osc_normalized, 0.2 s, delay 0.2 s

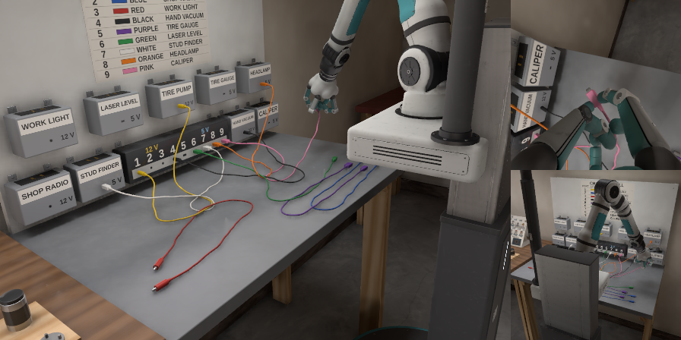R 536 -262 159, 48 -29 -83, -61 57 -55, 39, tips 0 28 99, 14 -2 146, 16 22 109, -16 22 108, -11 -1 144. Base. Camera -279 1069 526, 60 -71 -36, -78 -63 -5

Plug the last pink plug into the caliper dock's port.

[0.101, -0.027, -0.011, -0.027, -0.008, 0.208, 0.51, 0.000, 0.000, 0.000, 0.000, 0.000, 0.000, 0.000, 0.000, 0.000, 0.000, 0.000, 0.000, 0.000, 0.000, 0.000, 0.000, 0.000, 0.000]
